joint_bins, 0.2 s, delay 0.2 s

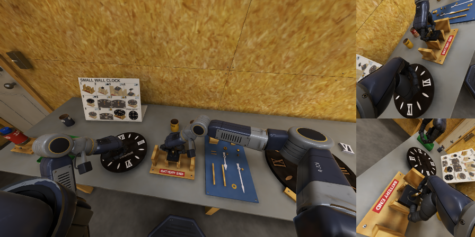R joints 18 79 -97 90 91 -48 -22, 413 80 91, 1 -2 -100, 1 100 -2, 30, tips 16 16 107, 16 78 107, 6 44 74, -10 40 66, -22 39 59. L joints 93 27 -54 126 63 -110 -34, 329 304 143, 0 -1 -100, -83 56 0, 0, tips 17 -39 106, 19 -51 108, 6 -44 68, -9 -41 61, -21 -40 55. Torso joints 651. Base. Camera 114 13 635, 70 10 -70, 15 -99 0

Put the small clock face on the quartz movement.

128 134 135 131 132 122 132 81 128 128 128 128 128 128 128 128 128 128 128 128 128 128 128 128 128 128 128 128 128 128 1 128 128 128 128 128 128 128 128 128 128 128 128 128 128 128 128 128 128 128
